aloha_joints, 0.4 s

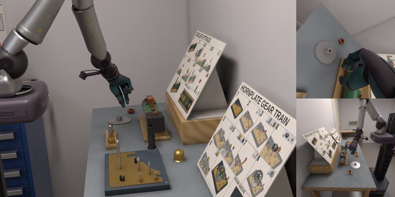R joints 0 41 33 123 3 -13 -66, 425 255 103, 29 -10 -95, 24 97 -3, 21, tips 15 30 124, 24 66 125, 6 66 125, -10 40 65, -21 39 59. Torso joints 814. Base. Camera 416 -1392 584, 6 96 -27, 99 -8 -6
[0.001, 0.714, 0.580, 2.145, 0.052, -0.223, -1.148, 0.22, 0.015, 0.030, 0.124, 0.024, 0.066, 0.125, 0.006, 0.066, 0.125, -0.010, 0.040, 0.065, -0.021, 0.039, 0.059, 0.814, 0.000, 0.000, 0.000]

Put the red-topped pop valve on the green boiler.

[0.558, 0.979, 0.975, 2.039, -0.284, 0.425, -1.464, 0.27, 0.015, 0.026, 0.124, 0.024, 0.068, 0.125, 0.006, 0.067, 0.125, -0.010, 0.040, 0.066, -0.021, 0.039, 0.059, 0.814, 0.000, 0.000, 0.000]
